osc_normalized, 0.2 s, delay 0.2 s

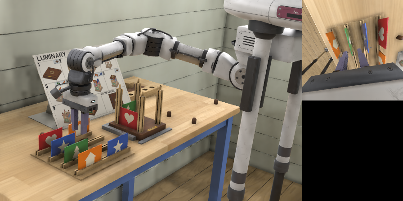R 496 531 958, 0 0 -100, 99 12 0, 30. Base. Camera -516 1288 1509, 64 -69 -33, -71 -70 7

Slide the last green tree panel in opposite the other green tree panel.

[-0.012, 0.028, -0.006, 0.000, 0.000, 0.000, 0.46, 0.000, 0.000, 0.000]
